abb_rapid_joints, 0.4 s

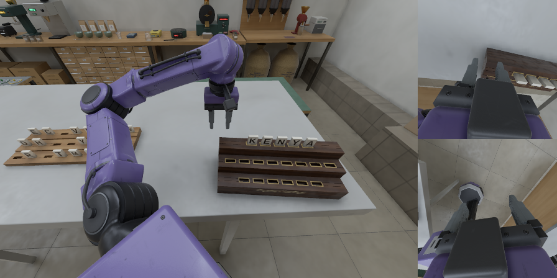R joints 166 51 29 62 8 -156 70, 431 -519 1386, 0 0 -100, -17 -99 0, 94. L joints 124 73 82 115 -19 -137 140, 413 314 1218, 1 -1 -100, 70 -72 1, 42. Torso joints 840. Base. Head 45 46. Camera 107 57 1557, 49 49 -72, 71 -71 0
T_ROB_R: MoveAbsJ [166.5,51.2,29.3,61.9,7.5,-155.8,70.3], vmax, fine, tool0;
T_ROB_R: g_MoveTo 94.0;
T_ROB_L: MoveAbsJ [124.4,73.1,81.6,115.0,-18.8,-136.7,140.0], vmax, fine, tool0;
T_ROB_L: g_MoveTo 41.7;
Set_torso [839.6];
Set_base [0.0,0.0,0.0];
Set_head [45.1,46.0];

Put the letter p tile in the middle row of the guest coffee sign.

T_ROB_R: MoveAbsJ [166.5,51.3,29.4,62.0,7.3,-155.7,70.3], vmax, fine, tool0;
T_ROB_L: MoveAbsJ [127.7,95.6,79.5,123.9,-14.6,-151.1,139.1], vmax, fine, tool0;
Set_base [-0.1,0.0,0.0];
Set_head [45.0,45.9];
